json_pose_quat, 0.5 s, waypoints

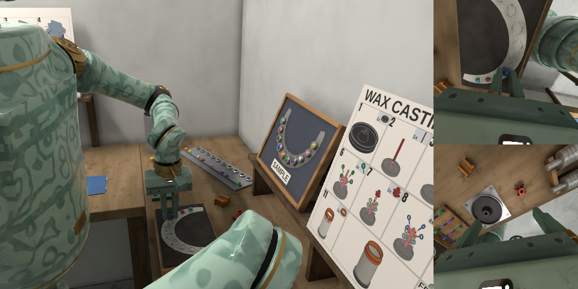R 456 -342 962, 0 0 -100, -7 -100 0, 110. L 312 155 883, 0 -1 -100, -97 -23 0, 15. Base. Camera 417 -594 1394, 2 92 -39, 100 -1 1
{"right": {"position": [0.456, -0.342, 0.962], "rotation": [0.001, 0.999, -0.038, 0.000], "gripper": 0.110}, "left": {"position": [0.312, 0.155, 0.883], "rotation": [0.003, 0.784, -0.620, 0.001], "gripper": 0.015}, "base": [0.000, 0.000, 0.000]}

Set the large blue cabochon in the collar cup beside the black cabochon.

{"left": {"position": [0.312, 0.154, 0.877], "rotation": [0.004, 0.784, -0.620, 0.002], "gripper": 0.013}}
